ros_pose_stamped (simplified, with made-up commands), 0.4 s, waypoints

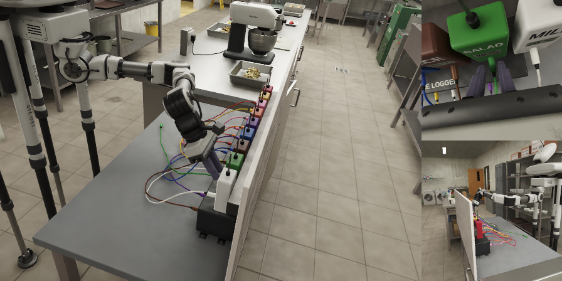R 854 -220 171, 56 1 -83, 0 -100 -1, 23. Base. Camera 1002 -885 717, -22 81 -55, 95 31 9
pose: {position: {x: 0.8536, y: -0.2199, z: 0.1711}, orientation: {x: -0.957, y: 0.002, z: -0.290, w: 0.007}}
gripper: {position: 0.0234}
base: {forward: 0.0000, left: 0.0000, turn_left: 0.000}

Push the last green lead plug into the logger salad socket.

pose: {position: {x: 0.8171, y: -0.1836, z: 0.1908}, orientation: {x: -0.956, y: -0.053, z: -0.286, w: 0.023}}
base: {forward: 0.0000, left: -0.0001, turn_left: 0.000}
